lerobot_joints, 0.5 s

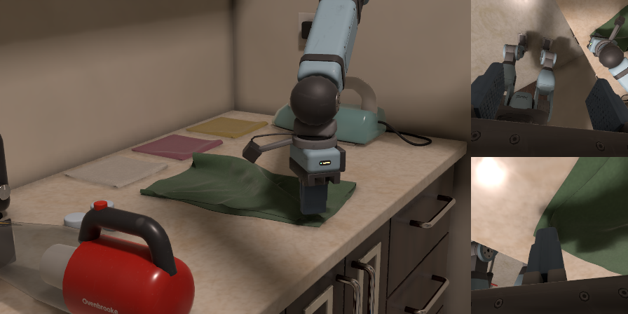R joints 76 50 -115 102 71 -58 58, 508 -313 32, 0 0 -100, 4 -100 0, 0. L joints 101 3 -82 77 -81 101 -105, 584 -84 488, 0 0 -100, 0 -100 0, 94. Torso joints 497. Camera 830 697 440, -18 -94 -29, -98 20 -2
{"right_j1.pos": 75.7, "right_j2.pos": 49.7, "right_j3.pos": -115.0, "right_j4.pos": 102.1, "right_j5.pos": 70.6, "right_j6.pos": -57.6, "right_j7.pos": 57.7, "right_grip.pos": 0, "left_j1.pos": 100.8, "left_j2.pos": 3.4, "left_j3.pos": -82.1, "left_j4.pos": 76.7, "left_j5.pos": -81.3, "left_j6.pos": 100.7, "left_j7.pos": -105.1, "left_grip.pos": 100, "t1.pos": 497.1}

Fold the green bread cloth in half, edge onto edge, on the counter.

{"right_j1.pos": 74.9, "right_j2.pos": 50.6, "right_j3.pos": -115.1, "right_j4.pos": 100.9, "right_j5.pos": 70.7, "right_j6.pos": -56.5, "right_j7.pos": 55.9, "right_grip.pos": 0, "left_j1.pos": 100.8, "left_j2.pos": 3.4, "left_j3.pos": -82.1, "left_j4.pos": 76.7, "left_j5.pos": -81.3, "left_j6.pos": 100.7, "left_j7.pos": -105.1, "left_grip.pos": 100, "t1.pos": 497.1}
